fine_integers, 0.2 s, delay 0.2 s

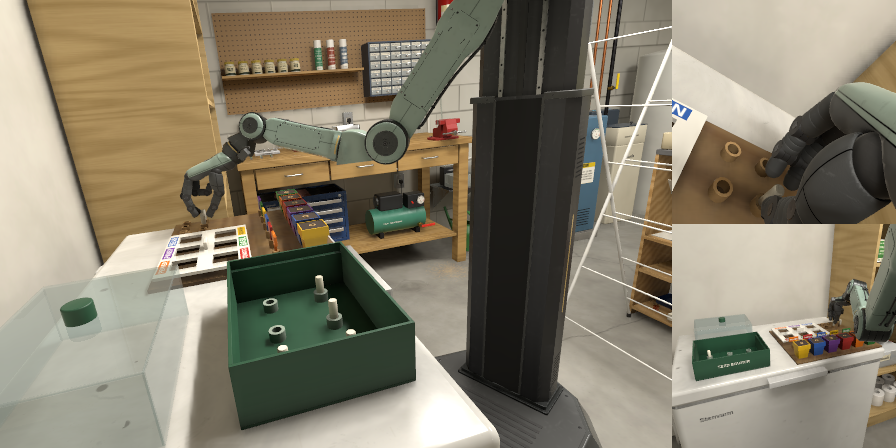R 528 -568 57, 16 -13 -98, 76 -62 21, 16, tips 19 39 148, 31 73 150, 8 74 150, -14 48 79. Base. Camera 915 393 297, -63 -71 -30, -73 68 -8
52832,-56807,5724,26655,12645,1333,1584,1942,3856,14838,3114,7345,14952,807,7355,14966,-1379,4830,7946,0,0,0

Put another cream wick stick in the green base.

52885,-56809,4786,26633,12625,1349,351,1948,4352,14838,3114,6676,14954,807,6533,14968,-1377,4845,7869,1,0,-3
